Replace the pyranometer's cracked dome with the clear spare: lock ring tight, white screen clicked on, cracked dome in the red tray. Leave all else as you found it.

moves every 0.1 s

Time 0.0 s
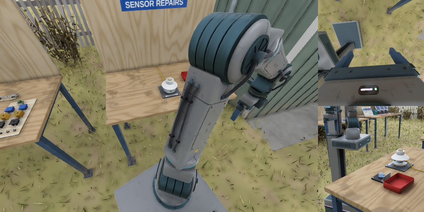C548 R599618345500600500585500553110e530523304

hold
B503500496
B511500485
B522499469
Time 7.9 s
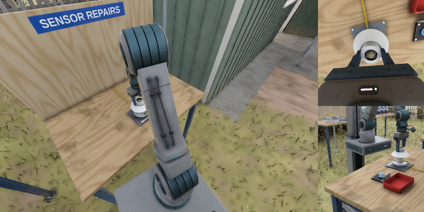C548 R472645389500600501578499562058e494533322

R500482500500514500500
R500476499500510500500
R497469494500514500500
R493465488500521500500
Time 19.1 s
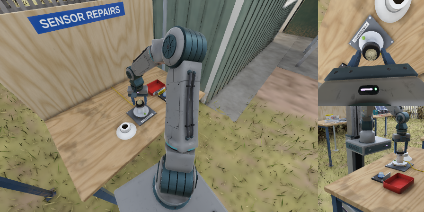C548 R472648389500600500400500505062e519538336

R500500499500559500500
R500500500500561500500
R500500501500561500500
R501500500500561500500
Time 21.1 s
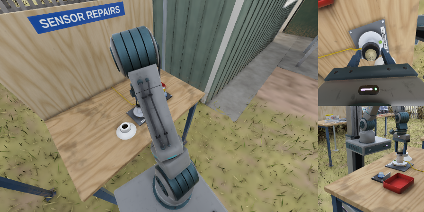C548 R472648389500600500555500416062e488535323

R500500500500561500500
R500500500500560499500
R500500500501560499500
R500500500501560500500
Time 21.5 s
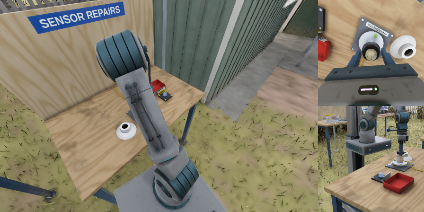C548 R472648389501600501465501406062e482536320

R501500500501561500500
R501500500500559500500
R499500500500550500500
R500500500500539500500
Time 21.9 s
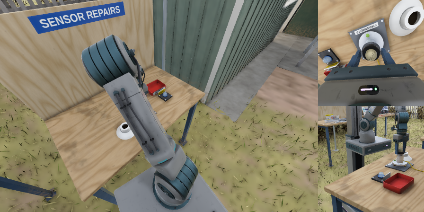C548 R472648389501600501410501456062e475538318

R500500500500522500500
hold
R500500500500501500500
hold
hold
R500500500500500500474
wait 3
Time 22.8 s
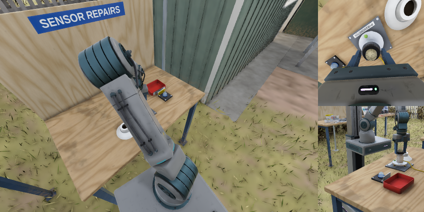C548 R472648389501600500405501468062e473539317

hold
hold
hold
hold
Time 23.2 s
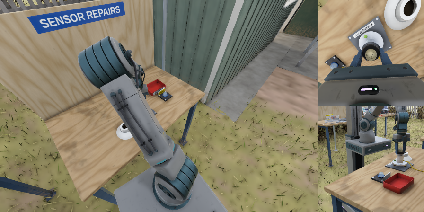C548 R472648389500600500405501468050e473539317

R501500500500493500500
R501500500500480500500
R501500500500465500500
R501500500500451500500
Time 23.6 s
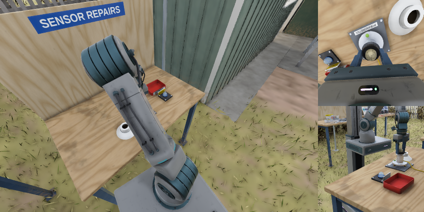C548 R472648389501600501416501446050e475538318

R501500500500443500500
R500500500500440500500
R500500500500439500500
R500500500500439500500
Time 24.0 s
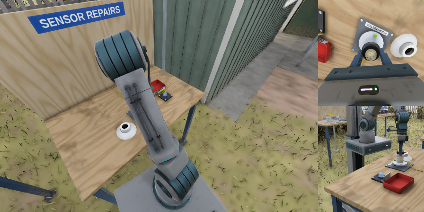C548 R472648389500600501481501402050e482536320

R500501500500439500500
R500501500499440500500
R500501500499440499500
R500501499500439499500
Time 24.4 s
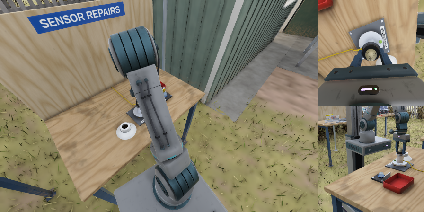C548 R472648390500600501551501414050e488534323

R501501499500439500500
R501501499499439500500
R501501499499440499500
R501501499499440499500
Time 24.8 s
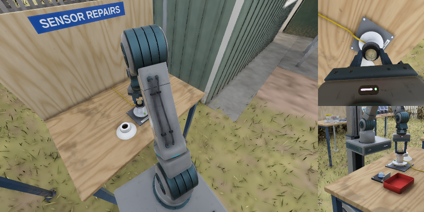C548 R472648389500600501600500491050e495534325

R501501499499439499500
R501501499500439499500
R501501499500439499500
R501501499500440499500
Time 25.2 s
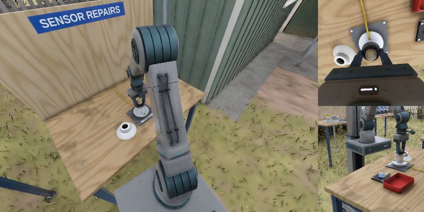C548 R472648389500600501573500568050e500534327

R501501499500439499500
R501501499500439499500
R501501499500439499500
R501501499501440499500
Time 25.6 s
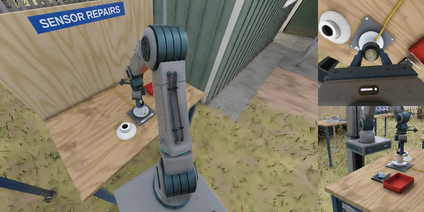C548 R472648389500600500509500600050e506535330

R501501499501440500500
R501501500500440500500
R501501500500439500500
R501501500500439500500e520505509
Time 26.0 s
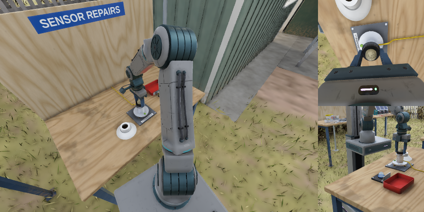C548 R472648389501600500432500574050e512536333

R501501500500439500500
R501501500500440500500
R501501500500445500500
R501500500500455500500
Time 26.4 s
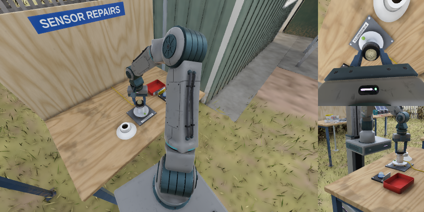C548 R472648389501600501400501499050e519538336

R501500500500469500500
hold
R500501500500496500500
hold
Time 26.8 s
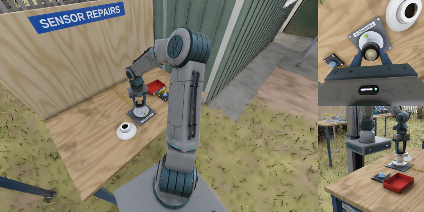C548 R472648389501600501407501463050e522539337

hold
R500501500500500501512
hold
R500500500
